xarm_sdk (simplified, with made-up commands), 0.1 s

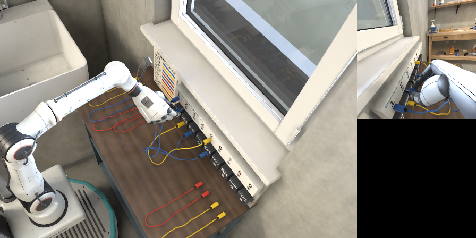R 687 -45 194, 64 -5 -77, -7 -100 0, 0, tips 21 52 177, 22 83 179, 10 64 88, -14 61 79, -31 60 72. Base. Camera 226 -631 1248, 35 43 -83, 83 -56 7
arm.set_servo_cartesian([686.5, -45.2, 193.8, 179.9, -40.0, -4.0])
arm.set_gripper_position(1)
arm.move_thumb(20.9, 52.0, 176.8)
arm.move_index(22.5, 82.9, 178.8)
arm.move_middle(9.7, 64.1, 88.1)
arm.move_ring(-14.1, 61.5, 79.4)
arm.move_little(-31.5, 59.8, 72.3)
base.move(0.0, 0.0, 0.0)

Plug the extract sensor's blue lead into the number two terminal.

arm.set_servo_cartesian([686.5, -45.1, 193.8, 180.0, -40.1, -4.0])
arm.set_gripper_position(0)
arm.move_thumb(22.3, 63.7, 173.5)
arm.move_index(24.2, 71.0, 175.2)
arm.move_middle(9.4, 64.1, 88.9)
arm.move_ring(-14.3, 61.4, 79.2)
arm.move_little(-30.7, 59.3, 72.3)
base.move(0.1, 0.0, 0.0)
